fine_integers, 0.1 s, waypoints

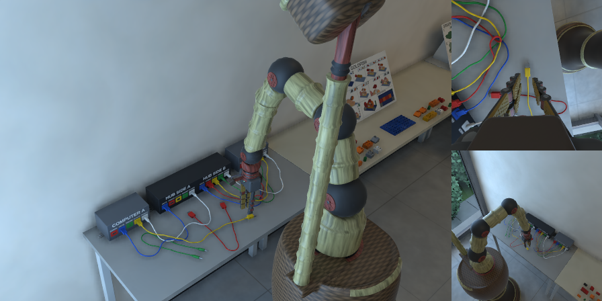R 490 -20 66, 0 0 -100, -99 16 0, 27. Base. Camera -592 879 1423, 65 -46 -61, -57 -82 3
48990,-1970,6582,-20390,23887,-90,2700,0,0,0

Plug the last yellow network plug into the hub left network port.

48875,-2096,5444,-20435,23813,-82,2700,-25,2,1
